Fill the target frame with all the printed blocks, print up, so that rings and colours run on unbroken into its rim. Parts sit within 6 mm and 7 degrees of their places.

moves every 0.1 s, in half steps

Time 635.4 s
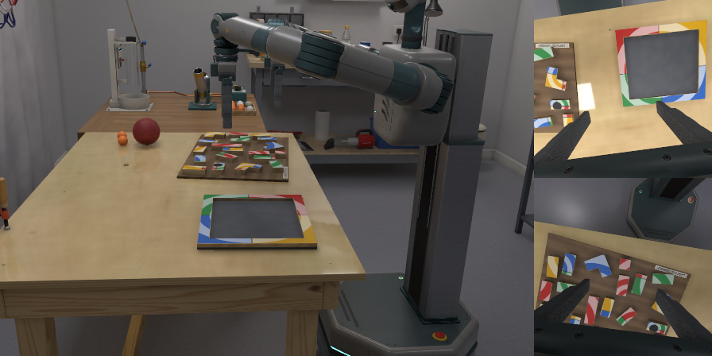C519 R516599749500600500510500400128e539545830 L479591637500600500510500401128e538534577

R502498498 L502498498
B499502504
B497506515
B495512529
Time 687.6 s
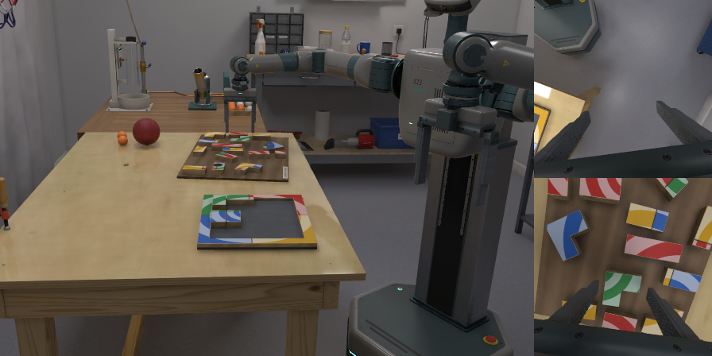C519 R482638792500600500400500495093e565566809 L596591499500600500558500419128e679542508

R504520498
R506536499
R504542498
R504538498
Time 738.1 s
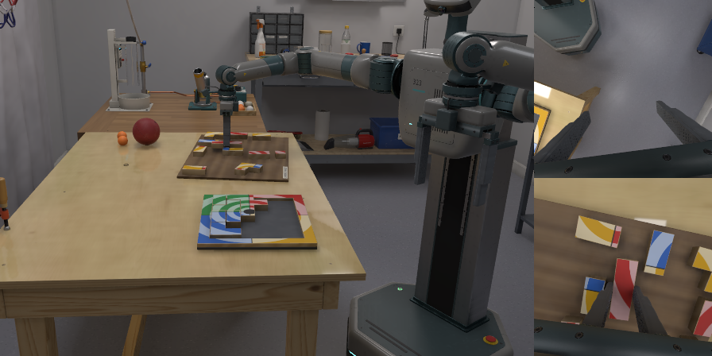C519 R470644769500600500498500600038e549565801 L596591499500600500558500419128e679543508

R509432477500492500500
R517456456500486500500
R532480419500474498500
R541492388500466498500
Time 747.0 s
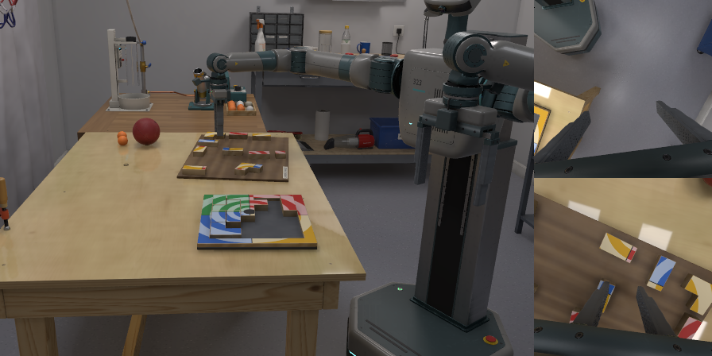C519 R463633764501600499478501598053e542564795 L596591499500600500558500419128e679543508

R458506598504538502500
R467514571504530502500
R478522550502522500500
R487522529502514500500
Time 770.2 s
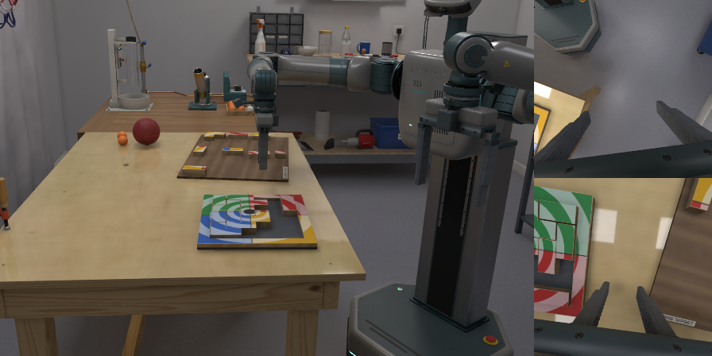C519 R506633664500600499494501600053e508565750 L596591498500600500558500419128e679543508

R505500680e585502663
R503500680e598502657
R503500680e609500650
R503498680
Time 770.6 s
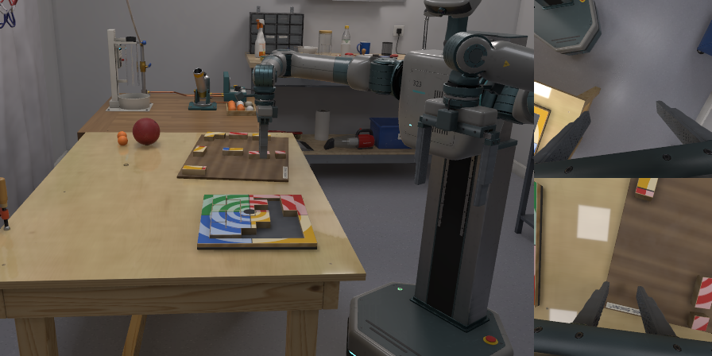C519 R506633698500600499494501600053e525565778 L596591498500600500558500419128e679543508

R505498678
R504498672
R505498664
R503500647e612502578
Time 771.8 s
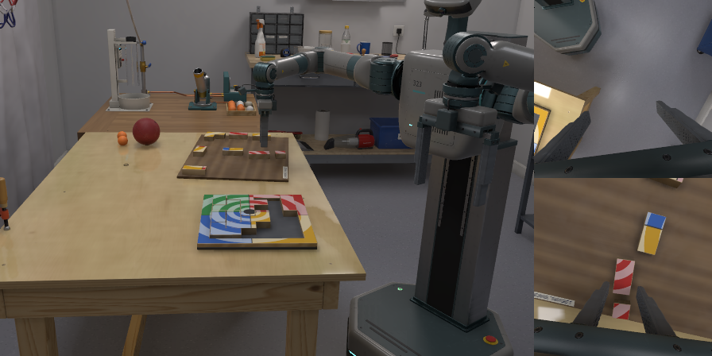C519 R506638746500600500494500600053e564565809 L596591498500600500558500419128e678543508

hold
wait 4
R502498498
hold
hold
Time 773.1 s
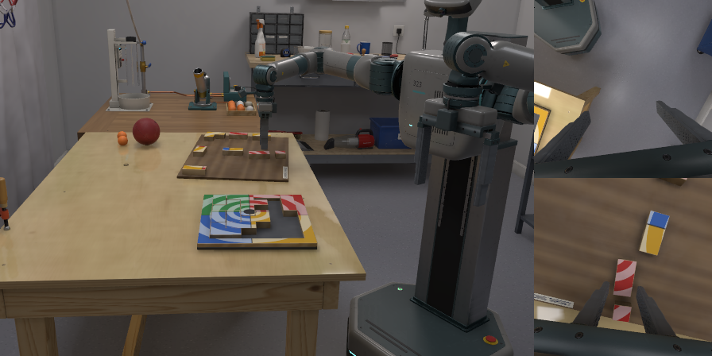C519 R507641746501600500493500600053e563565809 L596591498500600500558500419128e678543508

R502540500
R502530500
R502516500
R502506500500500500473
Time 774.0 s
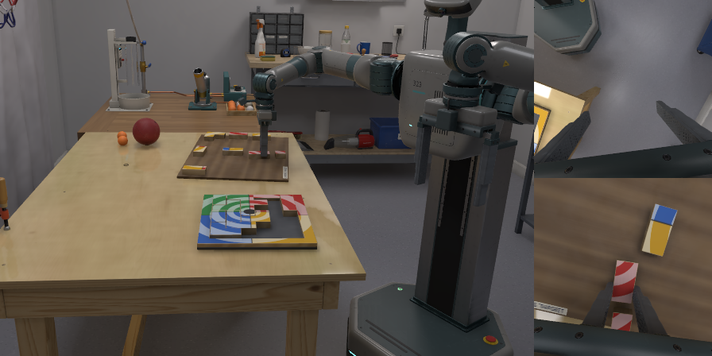C519 R507647746501600500493500600038e562565808 L596591498500600500558500419128e678543508

R500470500
R502444498
R503426494
R505434478
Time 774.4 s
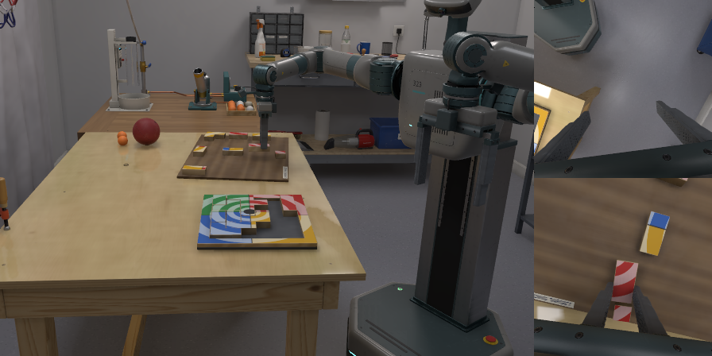C519 R506640746500600500493500600038e563565808 L596591498500600500558500419128e678543508

R505456456500500500500
R505480420
R507492386
R511498358
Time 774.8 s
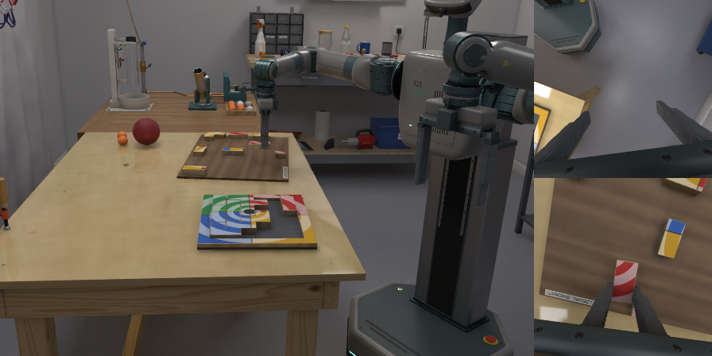C519 R507634731500600501493500600038e555565804 L596591498500600500558500419128e678543508

R511498342
R512498334
R512498332e371502382 Le500500500
R514498332e376498371
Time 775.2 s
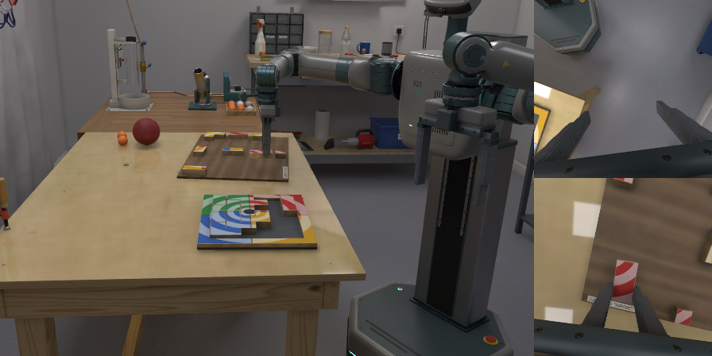C519 R509635703501600501493499600038e533566788 L596591498500600500558500419128e678543508

R512496332e384494359
R512496332e391498348
R512498332498502500500e404500342
R512498332e415500335
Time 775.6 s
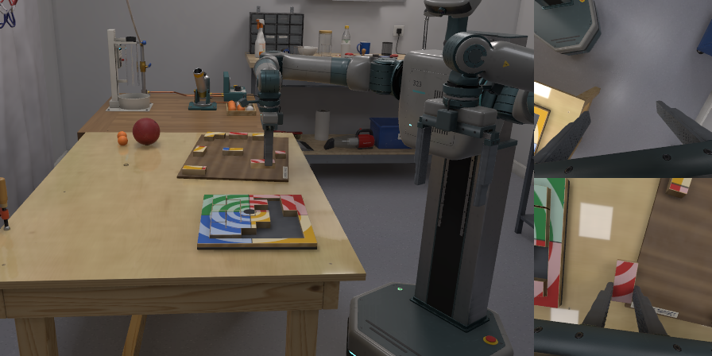C519 R510634675501600501494499600038e514565763 L596591498500600500558500419128e679543508

R514498332e429500332
R512498332
R512498332498500502500
R512498334
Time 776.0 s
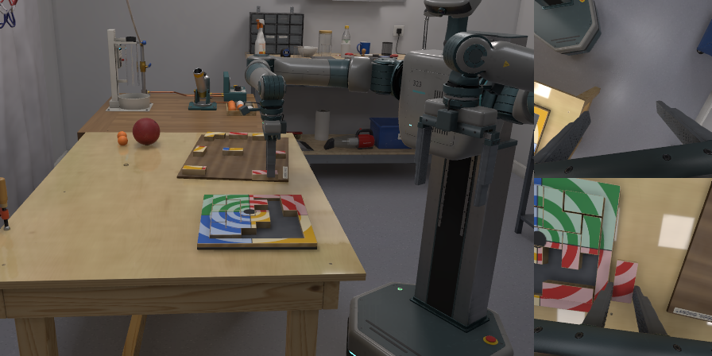C519 R512634646501600501494499600038e503565734 L596591498500600500558500419128e679543508

R511498338
R512498350e490498346
R510498364
R507502388
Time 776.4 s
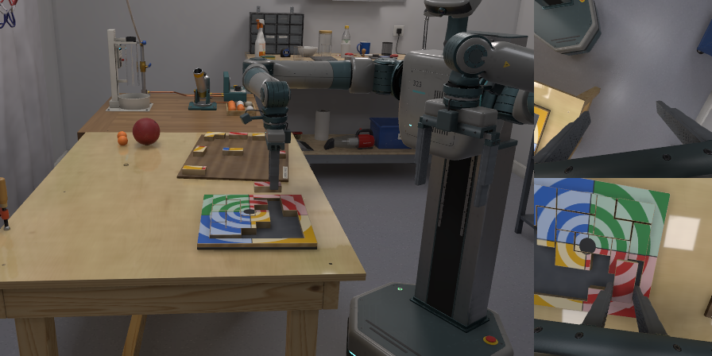C519 R514634620501600501494499600038e501565707 L596591498500600500558500419128e679543508

R505510410
R503524438
R501532458
R501530478
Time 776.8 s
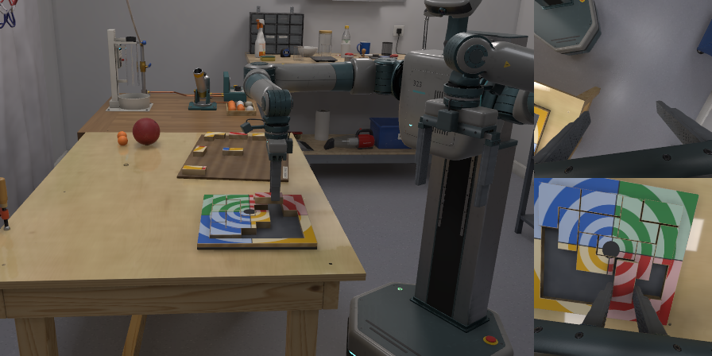C519 R515638610501600501494499600038e502567694 L597591498500600500558500419128e679543508

R499520490
hold
hold
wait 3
R500500504
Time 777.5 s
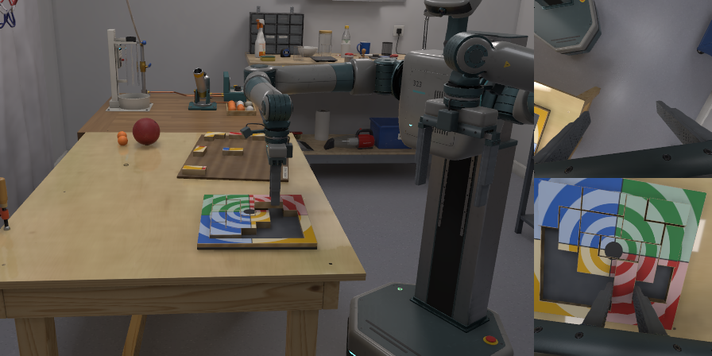C519 R515641608501600500494500600038e503569693 L597591498500600500558500419128e679543508

R499500506
hold
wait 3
R502498502
R504500500
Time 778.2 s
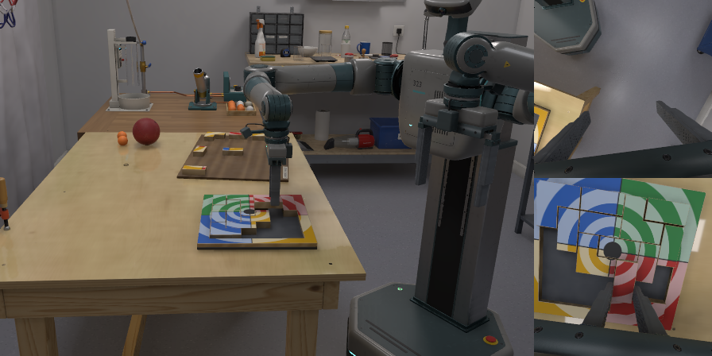C519 R515641609501600500494500600038e503569693 L597591498500600500558500419128e679543508

R504502500
R502506500
R500510502
R500512502
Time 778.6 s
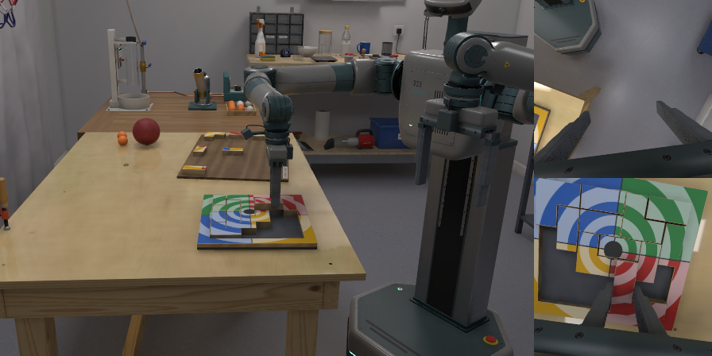C519 R515642608501600500494500600038e503570693 L597591498500600500558500419128e679543508

R500512502
R502510502
R502510502
R502512502
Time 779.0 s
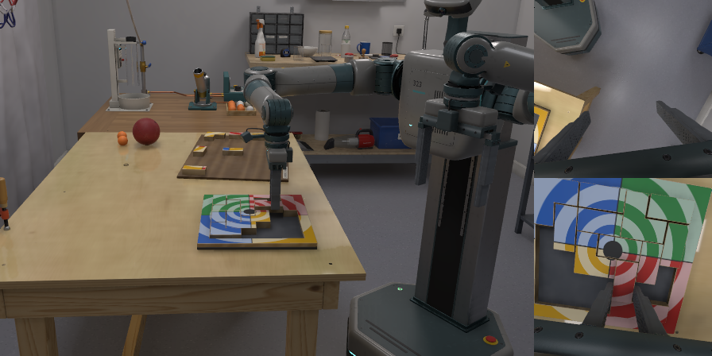C519 R515644608500600500494500600038e503571693 L597591498500600500558500419128e679543508

R502512502
R500512502
R500510502
hold
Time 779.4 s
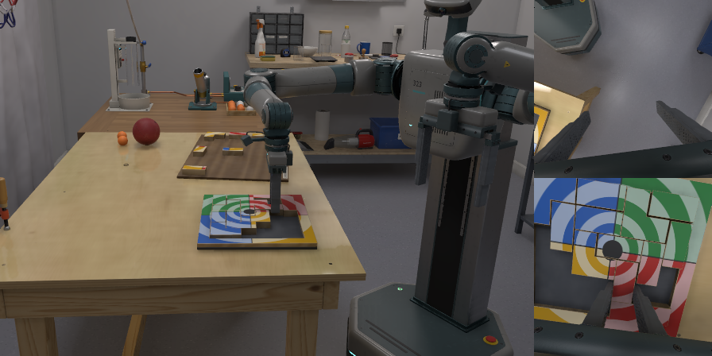C519 R515646608501600500494500600038e503572693 L597591498500600500558500419128e679543508

hold
hold
R502498504500502500510
R502498504500502500506
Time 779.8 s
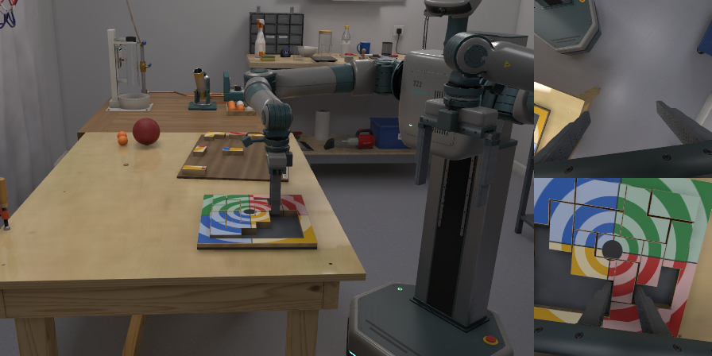C519 R515647608501600500494500600046e503572693 L597591498500600500558500419128e679543508

hold
R500498502
R500496502
R500486502
R500468502
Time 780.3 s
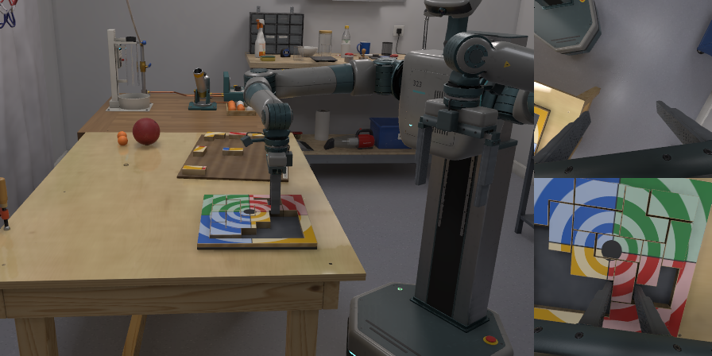C519 R515646608501600500495500600044e503572693 L597591498500600500558500419128e679543508

R499440506
R498420516500500500509
R493426539
R486448569
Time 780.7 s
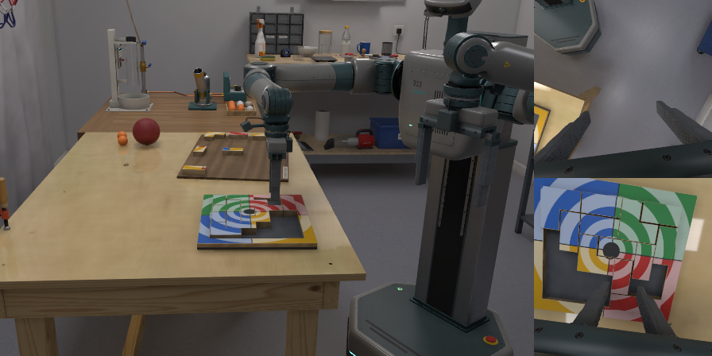C519 R514635611500600500495500600053e502566695 L597591498500600500558500419128e679543508

R477476606500502500500
R470490637e492494632
R465498657e504494654
R464498667500502500500
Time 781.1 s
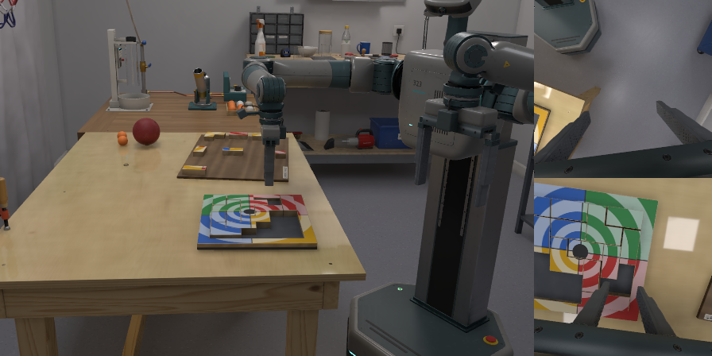C519 R510632627500600500496500600053e501564716 L596591498500600500558500419128e679543508

R464500671502504498500
R463498673502504498500
R461500673502504498500
R461500673
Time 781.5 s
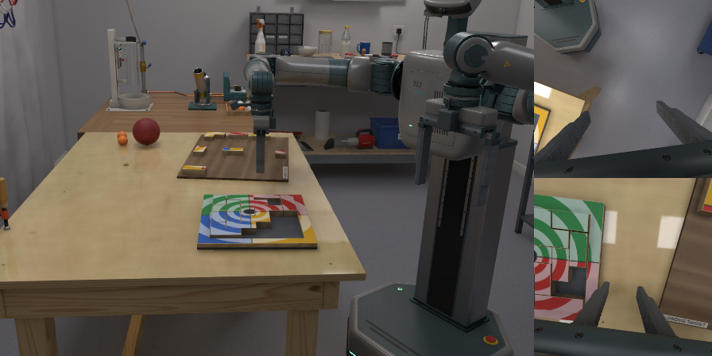C519 R504632656500600500497500600053e506565745 L597591498500600500558500419128e679543508

R464500671e565500649
R464498671502504500500e576498642
R464498671e581498632
R464498671e586500623
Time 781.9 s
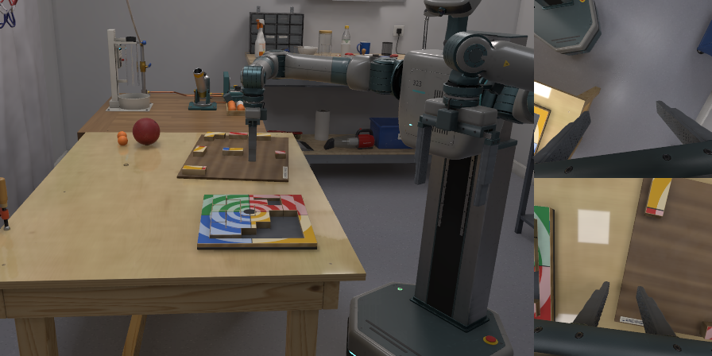C519 R496633689500600500499500600053e519565771 L596591498500600500558500419128e679543508

R464498671500502500500
R464498669500504500500
R464498669
R464498667502504500500
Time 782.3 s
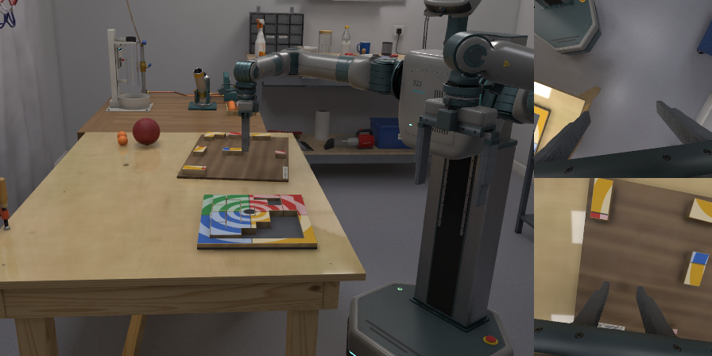C519 R490633717501600499501501600053e535565790 L596591498500600500558500419128e679543508

R465498659
R468500649
R473502628502502500500e550502538
R477506608502504502500e539504529
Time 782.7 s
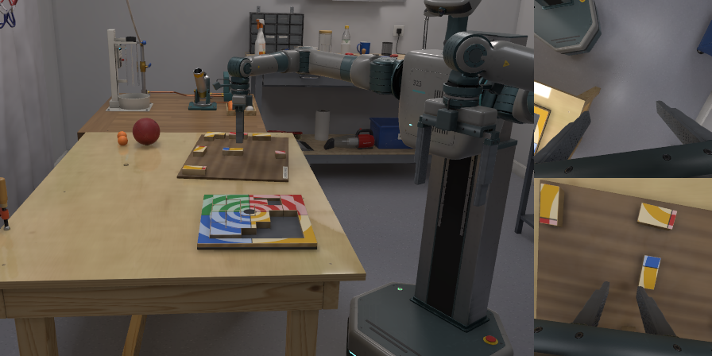C519 R484633743501600499502501600053e547565799 L596591498500600500558500419128e679543508

R485516579e526506519
R489522557e515502512
R494522534e505500505
R498518518e500500502
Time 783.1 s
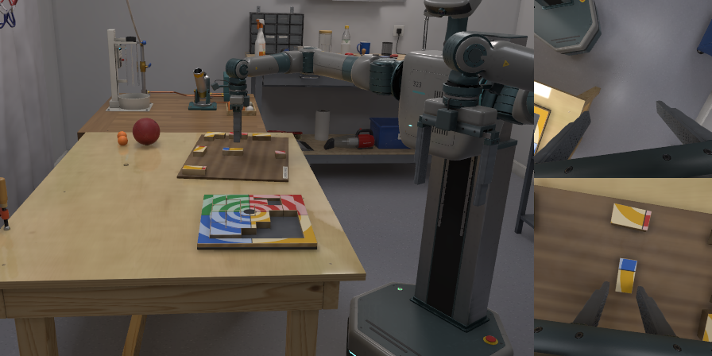C519 R481636754500600500504500600053e552565802 L596591499500600500558500419128e678543508

Re498500498
hold
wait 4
R502498498
hold
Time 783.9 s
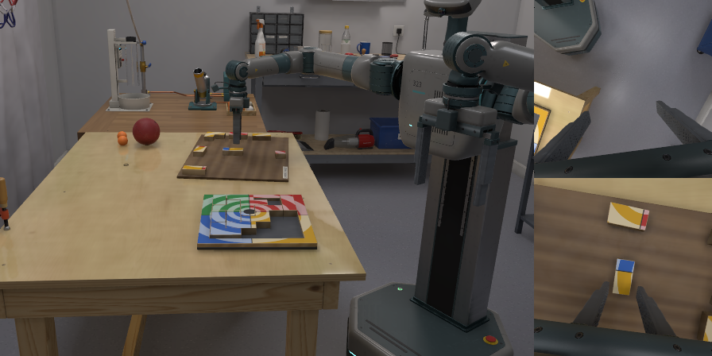C519 R481638755500600500504500600053e552565802 L596591498500600500558500419128e678543508

hold
R502496498
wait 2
R502508498
R502522498
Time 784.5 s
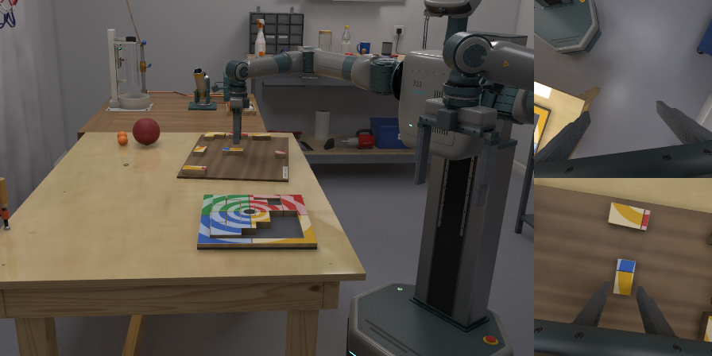C519 R481638755500600500504500600053e552565802 L596591498500600500558500419128e679543508

R502538498
R502544500
R502540500
R502528500
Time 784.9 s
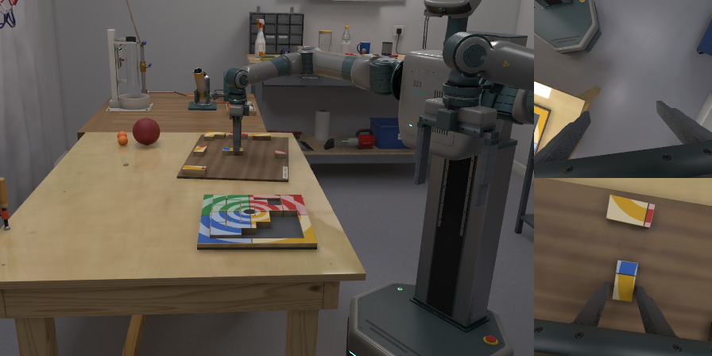C519 R481646755500600500504500600053e551565802 L596591498500600500558500419128e679543508

R504516500500500500500
R502504498500500500473
hold
hold
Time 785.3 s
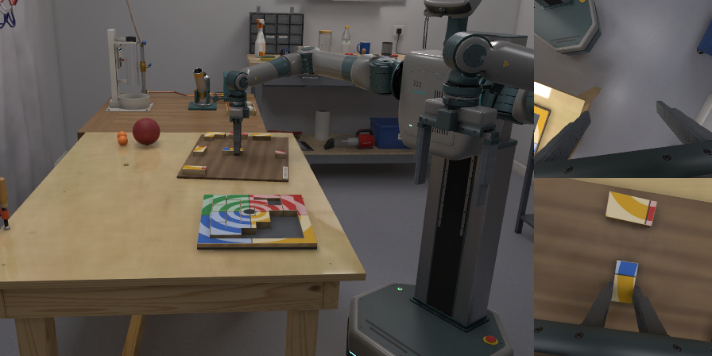C519 R481647755501600500504500600038e551565802 L596591498500600500558500419128e679543508

R502498500
R502496500
R502484500
R502468500
R502442498
R503426494
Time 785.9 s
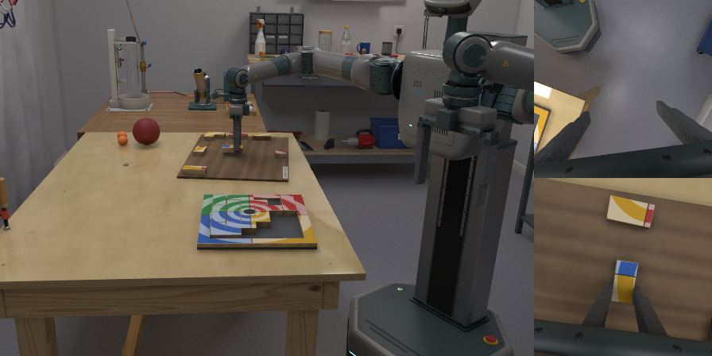C519 R481644755500600500504500600038e551565802 L596591498500600500558500419128e679543508

R505434478
R507456455
R512480417
R518492381500498500500
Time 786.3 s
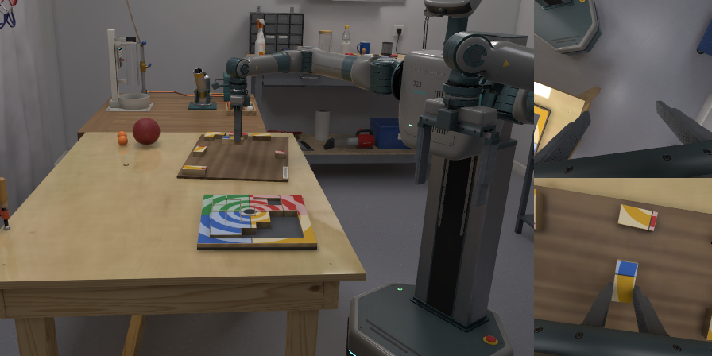C519 R482635750500600500504500600038e549565800 L596591499500600500558500419128e679543508

R521498354
R526498336
R526496328498498500500e407502418 Le498502500
R527496326498496500500e404498406
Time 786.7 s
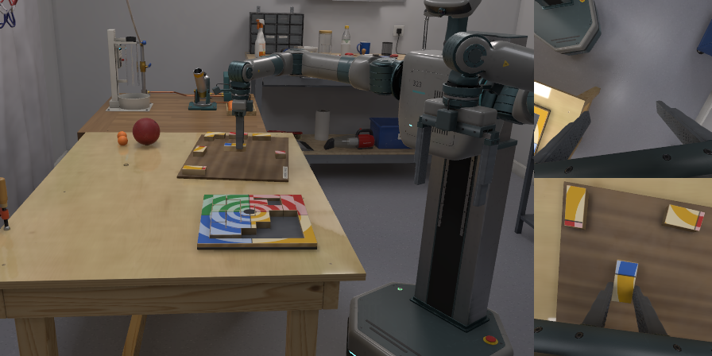C519 R486634722500600501503499600038e536566790 L596591498500600500558500419128e678543508

R527496326e402496394
R527498326e403498384
R527498326500498500500e406500372
R527498326e413500365
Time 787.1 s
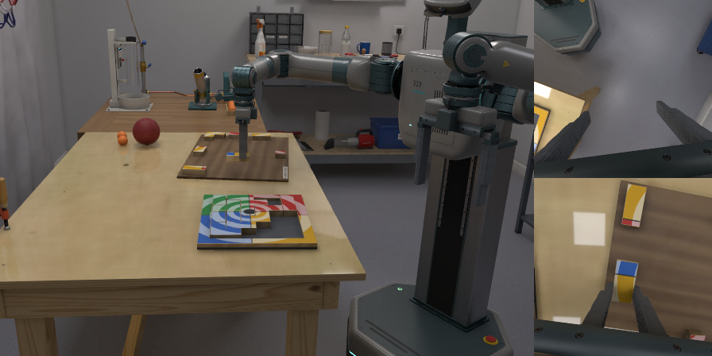C519 R489634696500600500501500600038e520565771 L596591498500600500558500419128e679543508

R526498328498496500500e418500355
R526498328e429500349
R526498328498496500500e438500342
R527496326e449500335
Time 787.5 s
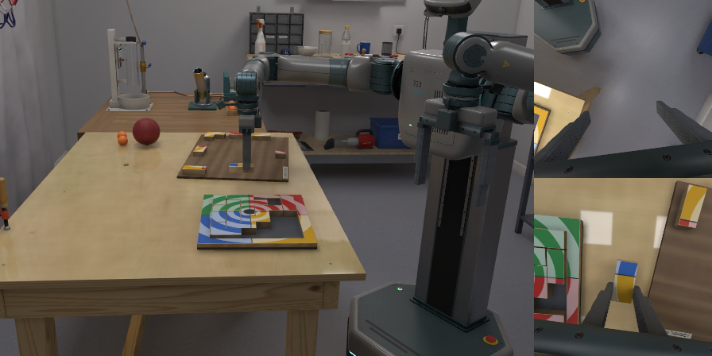C519 R494634663501600501499499600038e507565746 L596591498500600500558500419128e679543508

R527496326e460500330
R527496326498498502500
R526498328
R524498328498496502500
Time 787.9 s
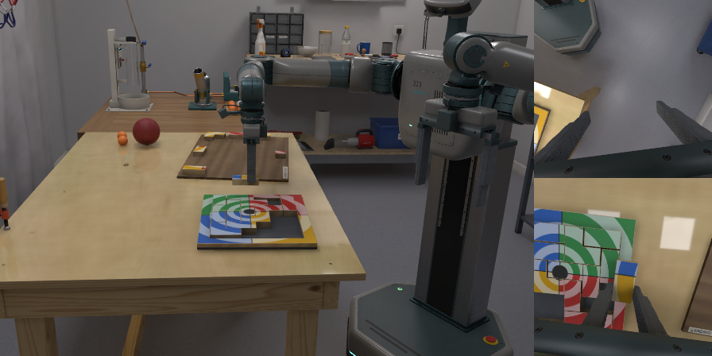C519 R498634633501600501498499600038e501565717 L596591498500600500558500419128e679543508

R524498328
R524498328
R524498330498498502500
R524498334
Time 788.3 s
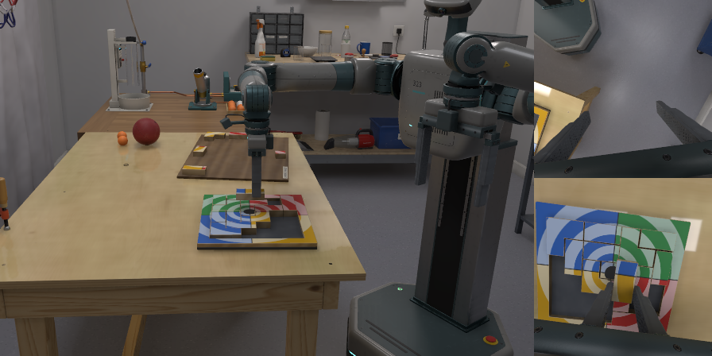C519 R502634603501600501497499600038e504566688 L596591498500600500558500419128e679543508

R522498346498496502500
R521498359
R516504383
R511510407
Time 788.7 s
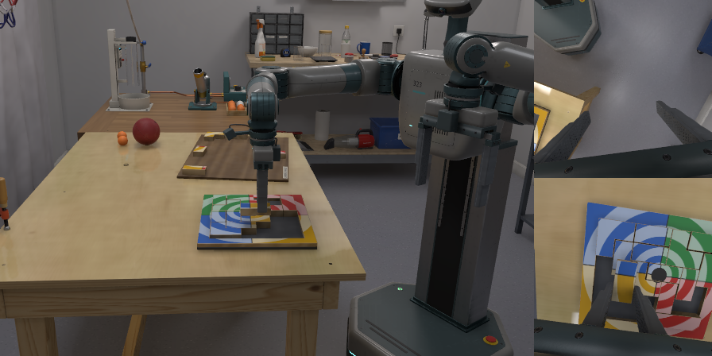C519 R506634578502600501495499600038e513566662 L597591498500600500558500419128e679543508

R506522434
R503530458498498502500
R501530478
R499522492
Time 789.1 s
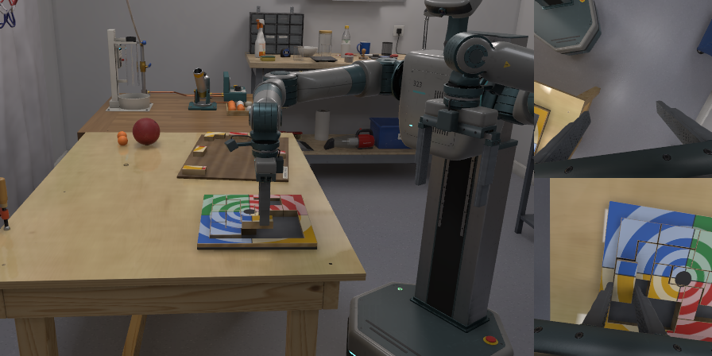C519 R507639568501600501494499600038e518568653 L597591498500600500558500419128e679543508

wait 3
R502498504
hold
hold
R501500506
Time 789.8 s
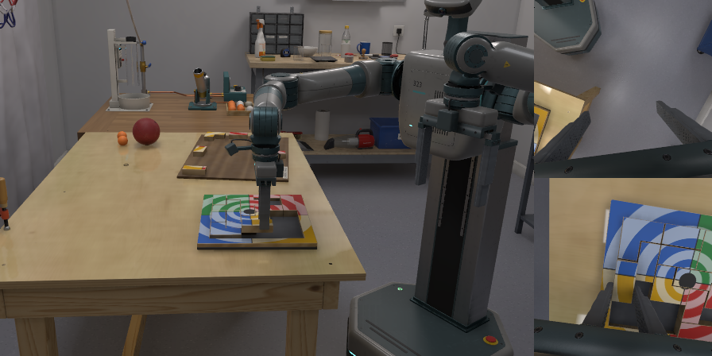C519 R507641568501600500494500600038e518569652 L597591498500600500558500419128e679543508

R501502506
R499506506
R500510504
R500512502
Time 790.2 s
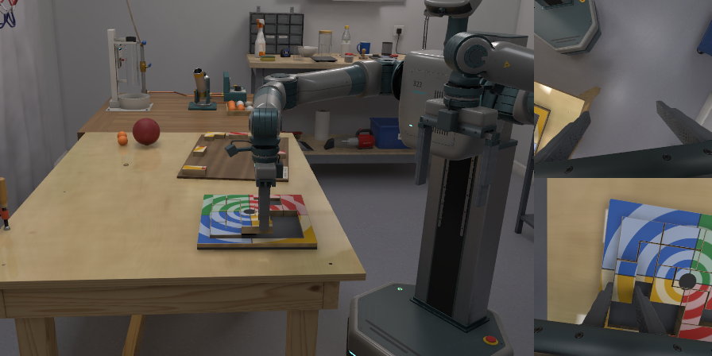C519 R507642568501600500494500600038e518570653 L597591498500600500558500419128e679543508

R502512502
R502512502
R502512502
R502512502
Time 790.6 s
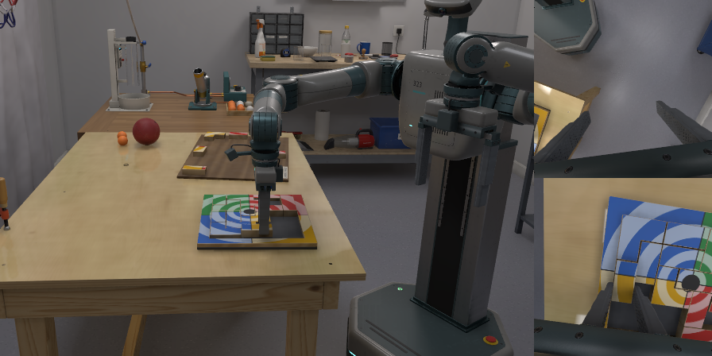C519 R507644568501600500494500600038e518571653 L597591498500600500558500419128e679543508

R502512502
R502512502
hold
R500504504
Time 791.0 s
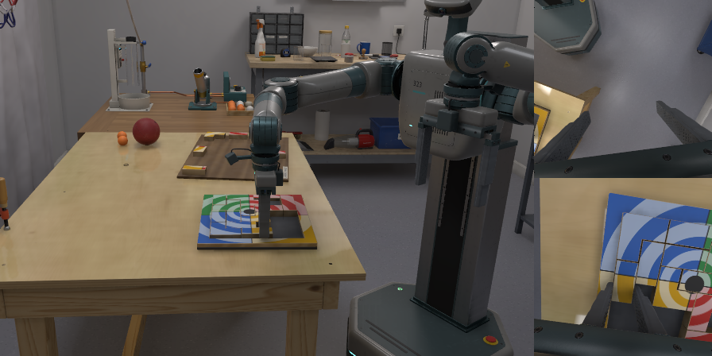C519 R507647568501600500494500600038e519573652 L597591498500600500558500419128e679543508

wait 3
R502498502
hold
hold
R502498504
hold
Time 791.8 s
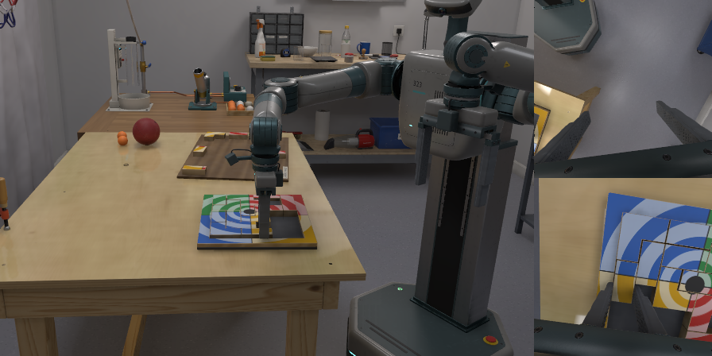C519 R507647568501600500494500600038e519573653 L597591498500600500558500419128e679543508

hold
R502498504
hold
hold
R502498504500500500510
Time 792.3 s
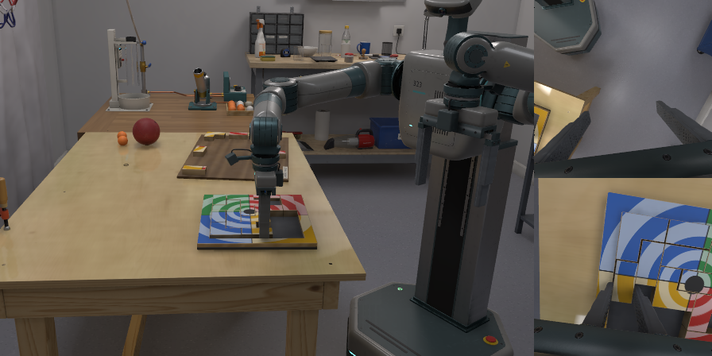C519 R507647568501600500494500600038e518573653 L597591498500600500558500419128e679543508

R502498502500500500506
hold
hold
R500496502
R500486504
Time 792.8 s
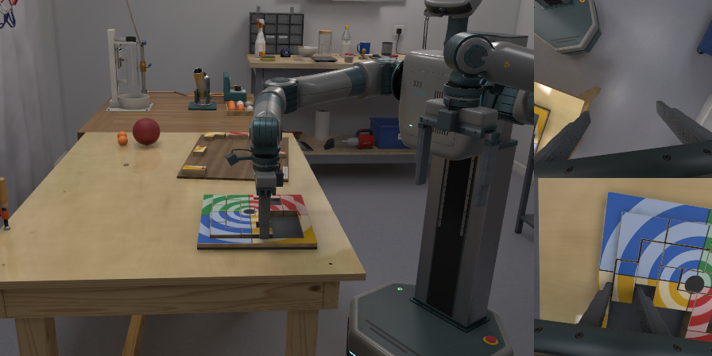C519 R507647568501600500494500600044e518573653 L597591498500600500558500419128e679543508

R500468504
R501440508
R502418514500500500509
R501424538
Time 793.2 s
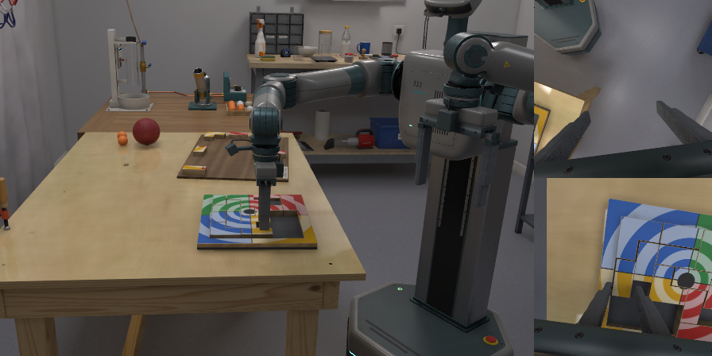C519 R507639569500600500494500600053e517569654 L597591498500600500558500419128e679543508

R498446568
R495476606
R494490634e441494628
R496498657e442496648
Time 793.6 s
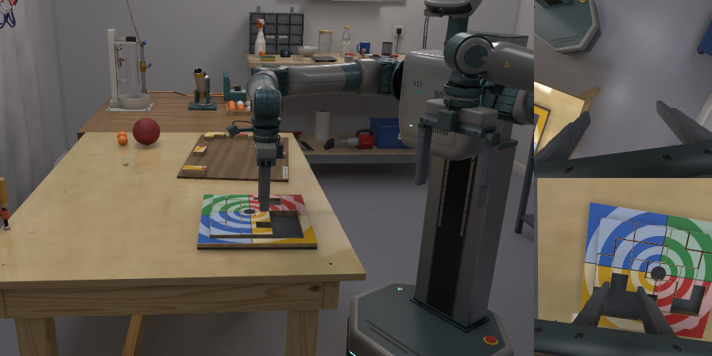C519 R507633583500600500494500600053e510565669 L596591498500600500558500419128e679543508

R496498667
R498500671500500498500
R498500671
R498500671
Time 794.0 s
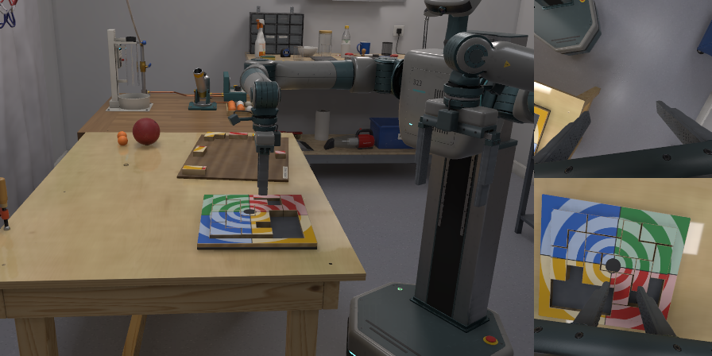C519 R506632608499600499494501600053e502564697 L597591498500600500558500419128e679543508

R498500671
R498500673
R498500673
R498500671e527498660 Le494500501
